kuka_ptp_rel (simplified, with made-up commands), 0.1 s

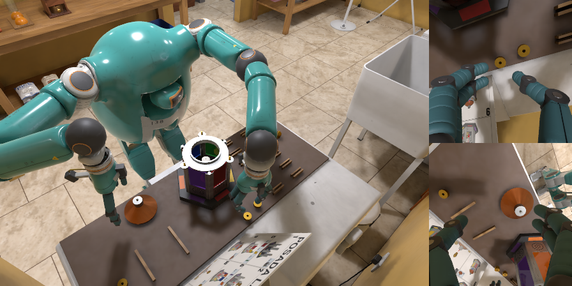R joints 73 85 -27 117 102 -109 -96, 410 -313 163, 0 0 -100, -86 50 0, 96, tips 0 -58 146, 12 56 147, -12 56 147. L joints 121 20 -92 43 -70 85 116, 608 -29 96, 0 -2 -100, 36 93 -1, 34, tips 0 26 145, 12 -25 146, -12 -25 147. Torso joints 429. Base. Camera 847 -362 777, -51 44 -74, 65 76 0

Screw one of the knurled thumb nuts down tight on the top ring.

R: GRIP(96.9)
L: PTP_REL {A1 -0.71, A2 -0.38, A3 -0.22, A4 -0.37, A5 -0.26, A6 -0.65, A7 -0.19}
L: GRIP(33.8)
